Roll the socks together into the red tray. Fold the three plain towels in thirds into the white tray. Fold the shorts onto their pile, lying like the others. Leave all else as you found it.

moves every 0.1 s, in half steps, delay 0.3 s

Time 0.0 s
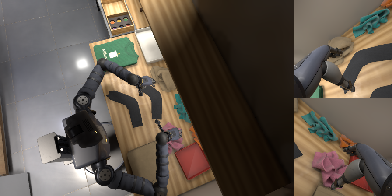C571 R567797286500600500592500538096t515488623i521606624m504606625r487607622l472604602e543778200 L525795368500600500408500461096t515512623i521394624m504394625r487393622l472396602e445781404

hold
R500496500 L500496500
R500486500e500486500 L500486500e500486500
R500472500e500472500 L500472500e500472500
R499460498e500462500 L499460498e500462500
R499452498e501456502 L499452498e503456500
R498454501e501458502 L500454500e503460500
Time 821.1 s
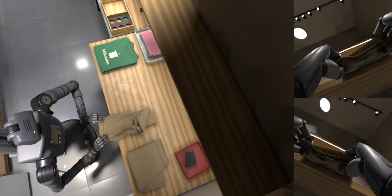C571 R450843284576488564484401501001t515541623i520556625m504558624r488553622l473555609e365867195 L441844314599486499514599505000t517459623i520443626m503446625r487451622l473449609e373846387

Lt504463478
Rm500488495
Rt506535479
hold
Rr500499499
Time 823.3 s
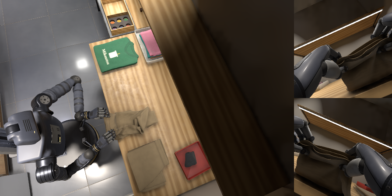C571 R466818290567535565531407518000t513544622i521557625m503557625r488551621l473553609e374872214 L455819318594535501466593488000t517458623i520442626m503447625r487451622l473449609e380835394

R545468509494498527500e613470505 L538462510494496524500
R543470510494498527500e609462497 L538464510495496525500
R543472510494496527500e604456494 L538468510497496527500
R543474510495496525500e597448490 L539468508497496527500
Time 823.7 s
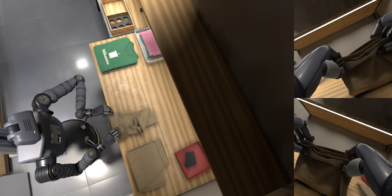C571 R474810293557551564548416525000t513544622i522556625m503557625r488551621l473553609e396870222 L463811320586552501449584482000t517458623i520442626m503447625r487451622l473449609e389829392

R545476512495496525500e590444485 L540470510494496527500
R546478510495496525500e583440486 L542470511494496527500
R546478510495496525500e571444499 L542472511495496525500
R546480510495496525500 L543472510497496524500
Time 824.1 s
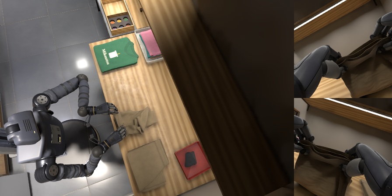C571 R483805295545563563562427529000t514544622i522556625m503557625r488551621l473553609e418861222 L471805323574567501435572478000t517458623i520442626m503447625r487451622l473449609e398821390

R545482512497496524500 L540476510497496524500
R539486511497498521500 L536480508496496522500
R529490509498498515500e531466508 L528484508496498517500
R520494504498498510500e523472496 L519488507498498510500
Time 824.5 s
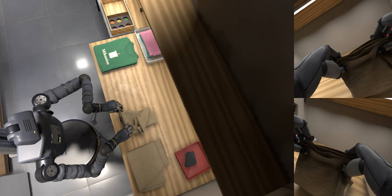C571 R493801298530573562574442533000t514544622i522556625m503557625r488551621l473553609e434849222 L480800325560580500423558473000t517458623i520442626m503447625r487451622l473449609e405813387

R510496502e512484492
R503498500500500503500
L500500500500500500500
R499500498500500500500 L500500500
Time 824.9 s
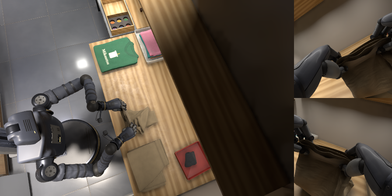C571 R498800299521577561579450536000t514544622i522556625m503557625r488551621l473553609e441841224 L485797326551586499418548471000t517458623i520442626m503447625r487451622l473449609e409808384

hold
R500498500 L498498501
R500492500e500494500 L498494501e500492500
R500484500e500486500 L500486500e500484500
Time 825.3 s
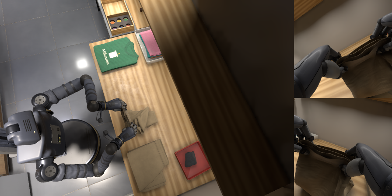C571 R498800299520577561580451536000t514544622i522556625m503557625r488551621l473553609e441840223 L485797326551586499417548471000t517458623i520442626m503447625r487451622l473449609e410807383

R499478498e500478500 L500478500e500476500
R499472498e500472500 L499470498e500470500
R500466500e500466500 L498464501e500464500
R500458500e501460502 L498458501e502460499
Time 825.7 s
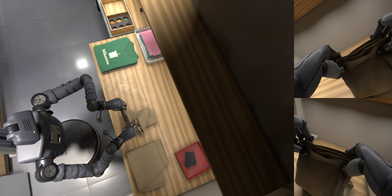C571 R498797299520577561580451536000t514544622i522556625m503557625r488551621l473553609e441839224 L485795326551586499418548471000t517458623i520442626m503447625r487451622l473449609e410806383

R499452498e504456502 L498452501e502456499
R499452498e504456502 L500452500e503456497
R500456500e503458500 L500456500e503458497
R500458500e500460500 L498460501e502460499
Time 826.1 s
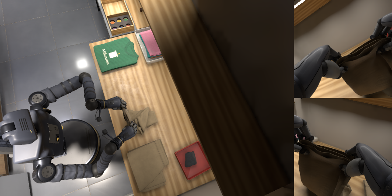C571 R498789299520577561579451536000t514544622i522556625m503557625r488551621l473553609e441831224 L485787326551586499418548471000t517458623i520442626m503447625r487451622l473449609e410799383

R500460500e499460498 L498460501e500460500
R499460498e499460498 L498460501e500458500
R499458498e500460500 L500458500e500458500
R499460498e500460500 L500460500e500460500
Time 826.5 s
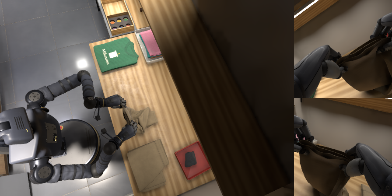C571 R498781299520577561580451536000t514544622i522556625m503557625r488551621l473553609e442822224 L485778326551586499417548471000t517458623i520442626m503447625r487451622l473449609e410789383

R500458500e500460500 L497458500e502460499
R500460500e499460498 L497460500e500460500
R499456498e500458500 L498456501e500456500
R499458498e499458498 L500458500e500458500
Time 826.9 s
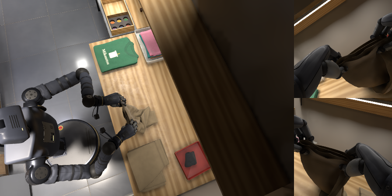C571 R498771299520577561580451536000t514544622i522556625m503557625r488551621l473553609e442813224 L485769326551586499418548471000t517458623i520442626m503447625r487451622l473449609e410781383

R500456500e500456500 L500456500e502456499
R500458500e499458498 L498458501e500458500
R499454498e500456500 L497456500e500456500
R499452498e502454499 L497452500e502454499
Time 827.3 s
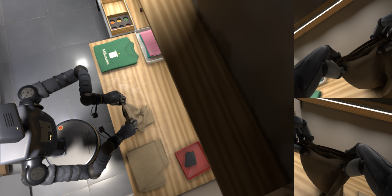C571 R498762299520577561580451536000t514544622i522556625m503557625r488551621l473553609e442804224 L485760326551586499418548471000t517458623i520442626m503447625r487451622l473449609e410772383

R499454498e502456499 L499454498e502454499
R499458498e500460500 L500458500e500458500
R499460498e500460500 L500462500e500460500
R498460501e500460500 L498460501e500460500
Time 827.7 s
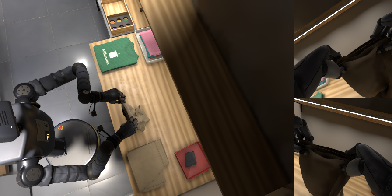C571 R498753299520577561580451536000t514544622i522556625m503557625r488551621l473553609e442795224 L485750326551586499418548471000t517458623i520442626m503447625r487451622l473449609e410762383

R498458501e500458500 L498458501e500458500
R499458498e500458500 L498458501e500458500
R499456498e500458500 L498458501e500458500
R499456498e500458500 L499456498e502458499
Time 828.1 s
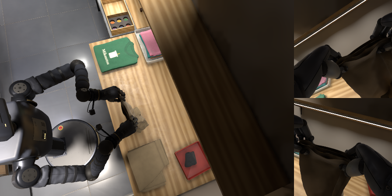C571 R498744299520577561580451536000t514544622i522556625m503557625r488551621l473553609e442786224 L485741326551586499418548471000t517458623i520442626m503447625r487451622l473449609e410753383

R500454500e500456500 L499456498e502456499
R499456498e500458500 L498458501e500456500
R499458498e500460500 L498458501e500458500
R499460498e499460498 L498460501e502460499
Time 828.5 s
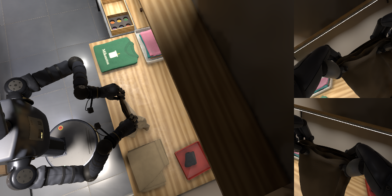C571 R498735299520577561580451536000t514544622i522556625m503557625r488551621l473553609e442777224 L485732326551586499418548471000t517458623i520442626m503447625r487451622l473449609e410744383

R500456500e502456499 L500456500e502458499
R500456500e500458500 L499456498e502458499
R499456498e500458500 L497458500e500458500
R499458498e499458498 L497458500e500458500
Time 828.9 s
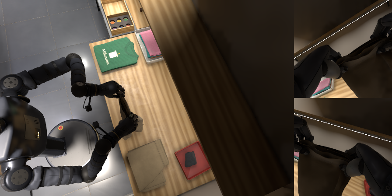C571 R498726299520577561580451536000t514544622i522556625m503557625r488551621l473553609e442768224 L485723326551586499417548471000t517458623i520442626m503447625r487451622l473449609e410736383

R499458498e499458498 L498458501e500456500
R499460498e499460498 L500460500e500458500
R499466498e496464498 L500468500e498464501
R500474500e496472498 L498474501e498470501
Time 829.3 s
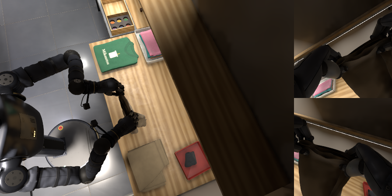C571 R498718299520577561580451536000t514544622i522556625m503557625r488551621l473553609e442759224 L485715326551586499418548471000t517458623i520442626m503447625r487451622l473449609e410726383

R500482500e499480498 L497482500e498480501
R499488498e500490500 L497490500
hold
L500498500
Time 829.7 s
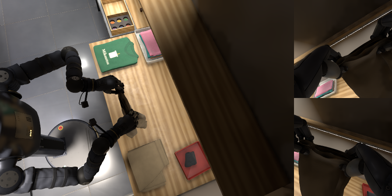C571 R498711299520577561580451536000t514544622i522556625m503557625r488551621l473553609e441751224 L485708326551586499418548471000t517458623i520442626m503447625r487451622l473449609e410719383

hold
hold
hold
hold
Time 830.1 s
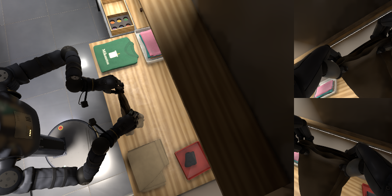C571 R498710299520577561580451536000t514544622i522556625m503557625r488551621l473553609e441750224 L485707326551586499418548471000t517458623i520442626m503447625r487451622l473449609e410718384

hold
hold
hold
hold
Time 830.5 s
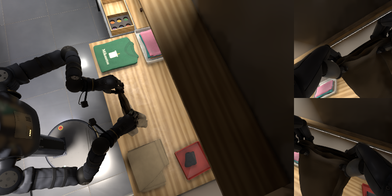C571 R498710299520577561580451536000t514544622i522556625m503557625r488551621l473553609e441750224 L485707326551586499418548471000t517458623i520442626m503447625r487451622l473449609e410717384

hold
hold
hold
hold
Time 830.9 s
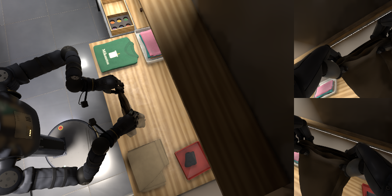C571 R498710299520577561580451536000t514544622i522556625m503557625r488551621l473553609e441750224 L485707326551586499418548471000t517458623i520442626m503447625r487451622l473449609e410717383

hold
hold
hold
hold
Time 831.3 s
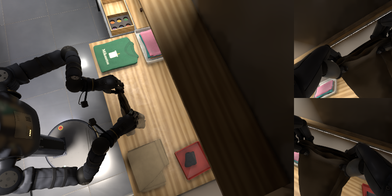C571 R498710299520577561580451536000t514544622i522556625m503557625r488551621l473553609e441750224 L485707326551586499418548471000t517458623i520442626m503447625r487451622l473449609e410717383

hold
hold
hold
hold
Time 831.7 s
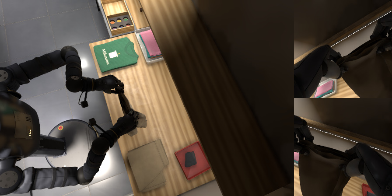C571 R498710299520577561580451536000t514544622i522556625m503557625r488551621l473553609e441750224 L485707326551586499418548471000t517458623i520442626m503447625r487451622l473449609e410717383

hold
hold
hold
hold
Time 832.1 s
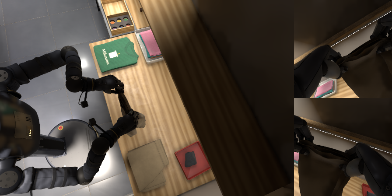C571 R498710299520577561580451536000t514544622i522556625m503557625r488551621l473553609e441750224 L485707326551586499418548471000t517458623i520442626m503447625r487451622l473449609e410717383

hold
hold
hold
hold
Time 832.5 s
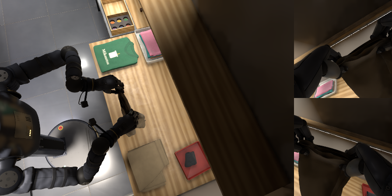C571 R498710299520577561580451536000t514544622i522556625m503557625r488551621l473553609e441750224 L485707326551586499418548471000t517458623i520442626m503447625r487451622l473449609e410717383

hold
hold
hold
hold
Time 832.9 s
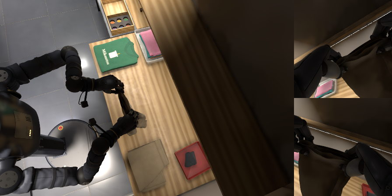C571 R498710299520577561580451536000t514544622i522556625m503557625r488551621l473553609e441750224 L485707326551586499418548471000t517458623i520442626m503447625r487451622l473449609e410717383

hold
hold
hold
hold
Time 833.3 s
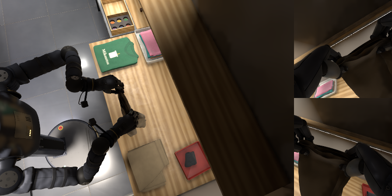C571 R498710299520577561580451536000t514544622i522556625m503557625r488551621l473553609e441750224 L485707326551586499418548471000t517458623i520442626m503447625r487451622l473449609e410717383

hold
R502500499 L500498500501500502500
R502500499503498503500 L502496499503498503500
R504502499504498505500 L503494497502498506500
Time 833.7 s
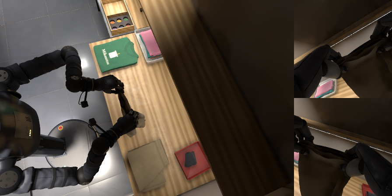C571 R498710299520577561580451536000t514544622i522556625m503557625r488551621l473553609e441750224 L485707326551586499418548471000t517458623i520442626m503447625r487451622l473449609e410717383

R506502498505498506500 L505494496504498507500
R507502496507496508500 L506494495507496508500
R509502495507496508500 L506494495508496509500
R509502495505496509500 L508492493506496510500
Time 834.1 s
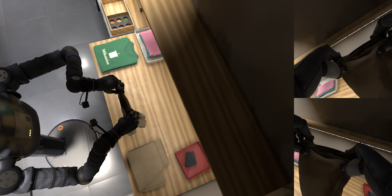C571 R499710299518576562580452536000t514544622i522556625m503557625r488551621l473553609e441750224 L485707326548588501416546470000t517458623i520442626m503447625r487451622l473449609e411716382

R507502496505496509500 L508492493505496509500
R509502498507496508500 L506492495507496508500
R509504498508496509500 L505492496507496508500
R507504496506498510500 L506492495508496509500
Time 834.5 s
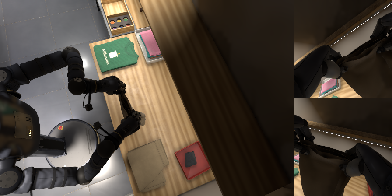C571 R501711299511575566582456536000t514544622i522556625m503557625r488551621l473553609e441750224 L487706325542591507414542470000t517458623i520442626m503447625r487451622l473449609e414712379

R507504496505498509500 L506494495506496510500
R509504495507496508500 L507494496505496509500
R510504496507496508500 L507492496507496508500
R509504498507496508500 L506492495507496508500
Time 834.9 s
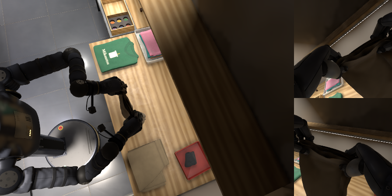C571 R502712299505572570584460536000t514544622i522556625m503557625r488551621l473553609e441750224 L488704324536593513412538470000t517458623i520442626m503447625r487451622l473449609e417709375

R507502496507496508500 L506492495505496509500
R507504496505498509500e502496493 L507492496505496509500
R507502496504498507500e505494488 L506494498507496508500
R507502496504498505500e504496489 L503494497505498506500
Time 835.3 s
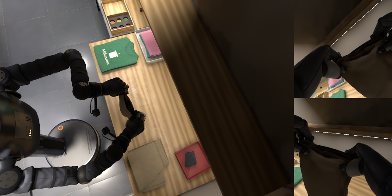C571 R504713298498568573585463537000t514544622i522556625m503557625r488551621l473553609e441750225 L490703323529594517411533469000t517458623i520442626m503447625r487451622l473449609e420705371

R505502496503498503500 L502496499503498503500
hold
hold
hold
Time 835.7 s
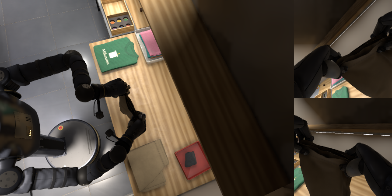C571 R506714298494566575586466537000t514544622i522556625m503557625r488551621l473553609e442749223 L491702322524595521410530468000t517458623i520442626m503447625r487451622l473449609e422702367

hold
hold
hold
hold
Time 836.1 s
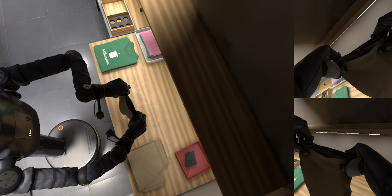C571 R506714298493566575586466537000t514544622i522556625m503557625r488551621l473553609e442749223 L491702322524595521410530468000t518458623i520442626m503447625r487451622l473449609e422701367

hold
hold
hold
hold
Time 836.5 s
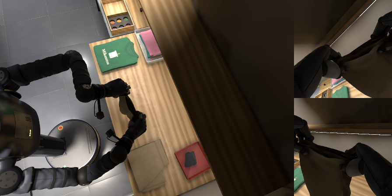C571 R506714298493566575586466537000t514544622i522556625m503557625r488551621l473553609e442749223 L491702322524595521410530468000t518458623i520442626m503447625r487451622l473449609e422701367

hold
hold
hold
hold
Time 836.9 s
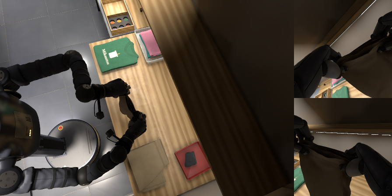C571 R506714298493566575586466537000t514544622i522556625m503557625r488551621l473553609e442749223 L491702322524595521410530468000t518458623i520442626m503447625r487451622l473449609e422701367

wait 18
R509500492 L507498496e502488499
R519502486 L519498489e502478493
R531502478 L531498481e505474485
R542502472502500499500 L539500474502500499500e507470478
R549502471 L544502472e507468475
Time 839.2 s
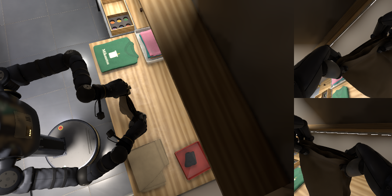C571 R507714298493566575586466537000t514544622i522556625m503557625r488551621l473553609e442749223 L492702322524595521410530468000t517458623i520442626m503447625r487451622l473449609e422701366

R550502469 L546502473500500497500e511476467
R546504473500502497500 L544504477
R541506477 L540504481500500497500
R540506479500500497500 L537504484
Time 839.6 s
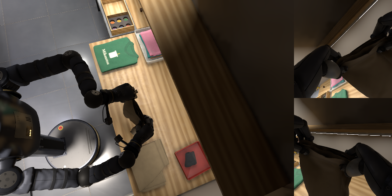C571 R515714293493565576586466537000t514544622i522556625m503557625r488551621l473553609e444746222 L500703317524595522410530468000t517458623i520442626m503447625r487451622l473449609e424694362

R535508480 L534506484500500497500
R531508484 L529506485
R527508485500502497500 L525508489500500497500
R524510487 L520508493502500496500
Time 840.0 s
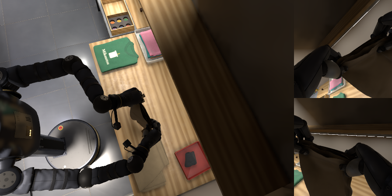C571 R525716288494565576586464537000t514544622i522556625m503557625r488551621l473553609e447742221 L510705312525594522411531468000t518458623i520442626m503447625r487451622l473449609e426693354

R521510490 L517510495
R515510492500500497500 L513510497
R510510494 L511510498500500497500
R508510493 L507508499
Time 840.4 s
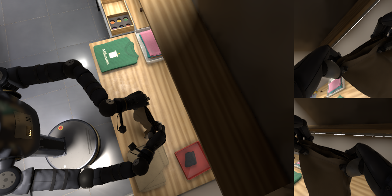C571 R531718286495565576585463537000t514544622i522556625m503557625r488551621l473553609e448739221 L515707310527594523411533468000t518458623i520442626m503447625r487451622l473449609e428693349

R503510497 L501510502
R498512501 L497512505
R492514507499500498500 L492514509499500498500
R486516512 L488516516
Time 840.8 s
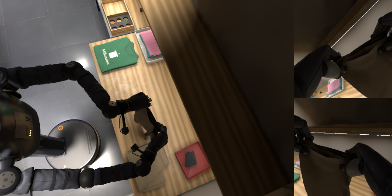C571 R533720285496565576585462537000t514544622i522556625m503557625r488551621l473553609e449739221 L518709309527593523411534468000t518458623i520442626m503447625r487451622l473449609e428695347

R483518517499502498500 L482518521499500498500
R479520521 L477520525
R476520524497500500500 L475520530497500500500
R474522525497500500500 L474520531e487512546
